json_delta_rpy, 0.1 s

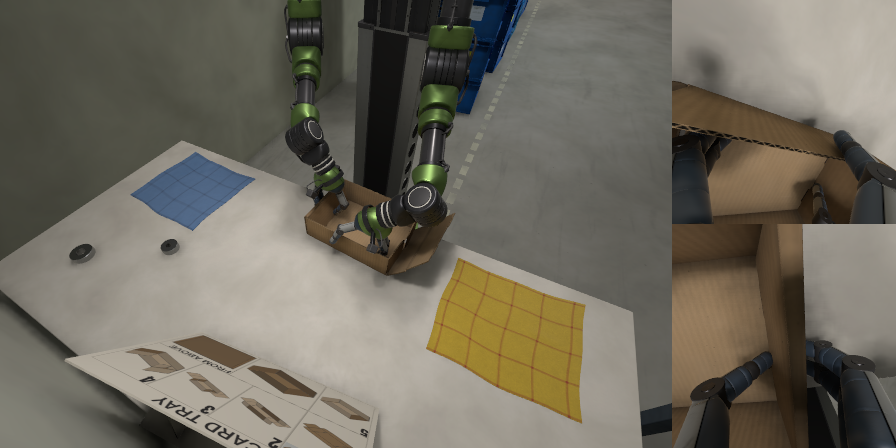R 429 90 25, 0 0 -100, 0 -100 0, 23, tips 0 -20 144, 12 20 146, -12 20 146. L 522 238 40, 12 -31 -94, 34 -88 33, 110, tips 0 65 146, 12 -61 147, -12 -64 146. Base. Camera 947 469 693, -54 -37 -76, -55 83 -2

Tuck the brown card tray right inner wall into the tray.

{"right": {"position": {"x": -0.4, "y": -1.4, "z": 0.0}, "rotation": {"roll": 1.1, "pitch": 0.0, "yaw": 0.0}, "grip": 0.05, "thumb": {"thumb_x": 0.0, "thumb_y": 5.8, "thumb_z": -3.9}, "index": {"index_x": 0.0, "index_y": -4.9, "index_z": -2.5}, "middle": {"middle_x": 0.0, "middle_y": -5.4, "middle_z": -2.5}}, "left": {"grip": 0.85, "index": {"index_x": 0.0, "index_y": -1.0, "index_z": -0.6}}}
